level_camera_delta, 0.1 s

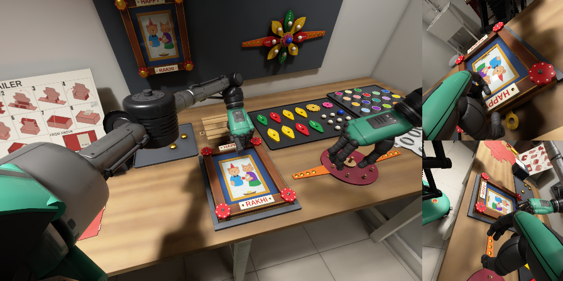R 313 360 288, 0 100 0, -99 0 10, 35, tips 15 22 124, 24 72 125, 7 72 125, -10 40 66, -21 39 60. L 52 451 455, 0 100 -2, -22 2 98, 22, tips 17 -22 107, 17 -72 108, 7 -44 72, -10 -40 62, -21 -38 56. Base. Head 30 35. Camera 482, -5 67 74, 100 7 0

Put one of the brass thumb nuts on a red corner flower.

Rt500499500i500500500m500499500r500500501l500500500 L500497500500500500499t500500500i500500499m500500501r500501502l500500501 B500500500 E500500
